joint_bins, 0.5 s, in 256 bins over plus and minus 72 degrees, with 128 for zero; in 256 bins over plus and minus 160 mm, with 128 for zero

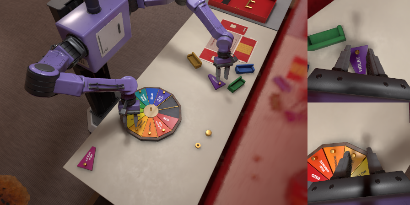R joints 139 45 28 133 57 80 110, 418 -277 108, 23 -33 -91, -83 -56 -1, 38. L joints 102 37 51 65 119 51 -52, 682 252 76, 31 -34 -89, -73 -68 0, 38. Torso joints 713. Base. Camera 755 -627 1029, -28 47 -84, 85 52 0

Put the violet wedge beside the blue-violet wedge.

169 150 80 128 120 134 120 102 128 128 128 128 128 128 128 104 128 128 128 128
